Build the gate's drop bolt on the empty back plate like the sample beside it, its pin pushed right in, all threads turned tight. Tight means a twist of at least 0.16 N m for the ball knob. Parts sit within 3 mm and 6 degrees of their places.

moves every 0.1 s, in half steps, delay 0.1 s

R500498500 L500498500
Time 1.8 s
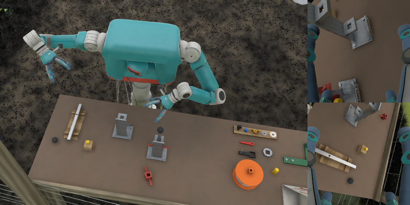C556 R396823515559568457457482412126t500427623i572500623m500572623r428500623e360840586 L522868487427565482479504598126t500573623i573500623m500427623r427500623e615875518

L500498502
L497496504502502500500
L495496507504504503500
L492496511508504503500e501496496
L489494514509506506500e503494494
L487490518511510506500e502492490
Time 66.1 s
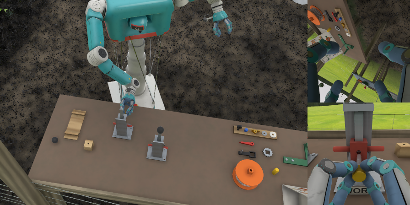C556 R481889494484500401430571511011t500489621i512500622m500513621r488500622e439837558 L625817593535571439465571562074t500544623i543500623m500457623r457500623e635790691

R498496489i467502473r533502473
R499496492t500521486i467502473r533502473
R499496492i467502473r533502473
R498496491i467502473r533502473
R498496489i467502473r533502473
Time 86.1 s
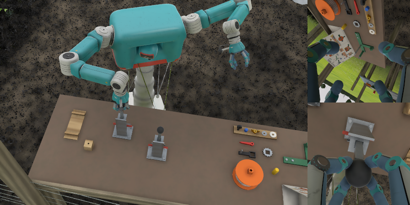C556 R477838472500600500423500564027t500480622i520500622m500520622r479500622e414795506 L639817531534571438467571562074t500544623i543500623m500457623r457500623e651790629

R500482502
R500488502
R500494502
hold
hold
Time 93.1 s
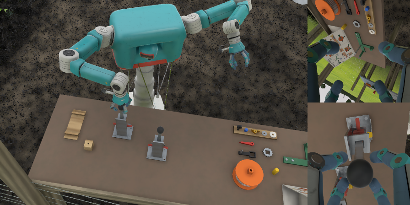C556 R477841473500600500582500557046t500471623i529500623m500530623r471500623e414791507 L639817531534571438467571562074t500544623i543500623m500457623r457500623e651790629

R500498502500378500500e500506498
R500498502500378502500t500503500i496500500m500497500r503500500
R500496500498380500500t500505500i495500500m500496500r505500500
R500498502500380500500i495500500m500496500
R498498502500380500500t500505500i495500500m500496500r505500500e501512496
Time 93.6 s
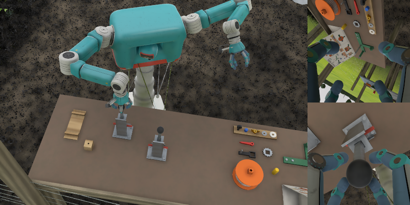C556 R478841473500600500484500599042t500473623i527500623m500528623r472500623e413795506 L639817531534571438467571562074t500544623i543500623m500457623r457500623e651790628

R500498500500386500500i496500500m500496500r504500500
R500496500498424500500m500496500
R500498502t500505498i491500497m500492498r508500497
R498498502500494500500t500511495i482500492m500483493r517500492
Rt500513494i480500490m500481491r520500490
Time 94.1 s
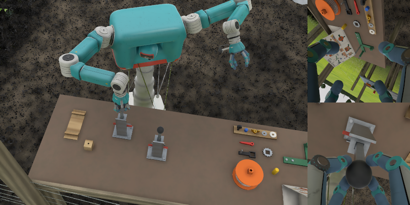C556 R478841473500600500419500559032t500478623i522500623m500523623r477500623e414797506 L639817531534571438467571562074t500544623i543500623m500457623r457500623e651790628

Rt500504499i492500497m500493497r509500497
Rr508500497
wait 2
R500494500i493500497m500494497r507500497
Rt500503499i494500498m500495498r506500498
Ri495500498
Rt500502499
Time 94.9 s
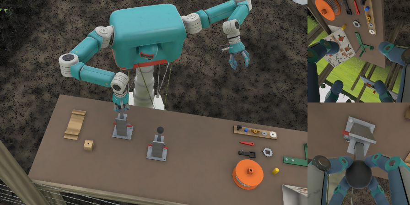C556 R478841473500600500419500559030t500480623i520500623m500523622r478500623e414797506 L639817531534571438467571562074t500544623i543500623m500457623r457500623e651790628

hold
R500496502500522500500
R500496502500570500500e499488504
R500496502500606500500i494500497
R500496502500618500500t500503498r507500497
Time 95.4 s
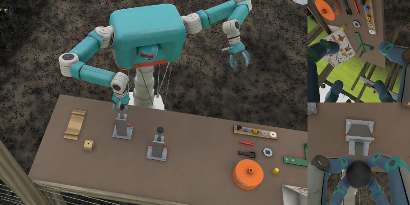C556 R477841473500600500443500582030t500479623i521500623m500523622r478500623e413796506 L639817531534571438467571562074t500544623i543500623m500457623r457500623e651790628

R500496500500620500500e502488502
R500496500500620500500t500504498i492500497m499493497r508500497
R500494500500622500500t500505498i490500496m499490496r510500496
R500494500500622500500t500509496i484500492m500485493r516500493e501486504
R502496500500620498500t500511495i481500491m500482492r518500491
